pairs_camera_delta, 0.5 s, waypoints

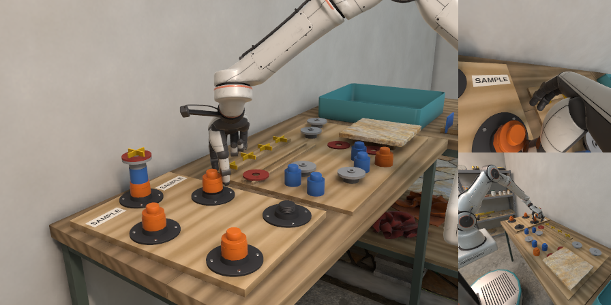R -21 51 1245, 3 94 33, -12 -33 94, 74, tips 15 17 176, 34 113 178, 9 113 178, -14 57 94, -30 55 85. Base. Camera 1355, -4 -94 -34

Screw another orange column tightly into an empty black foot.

position x=-17 y=+16 z=-37 rotation rx=+0.0 ry=+0.2 rz=-0.2 grip=+2 thumb thumb_x=+10 thumb_y=-1 thumb_z=+0 index index_x=+0 index_y=+0 index_z=+0 middle middle_x=+0 middle_y=+0 middle_z=+0 ring ring_x=+0 ring_y=+0 ring_z=-1 little little_x=+0 little_y=+0 little_z=+0 | base forward=+0 left=+0 turn_left=+0.0
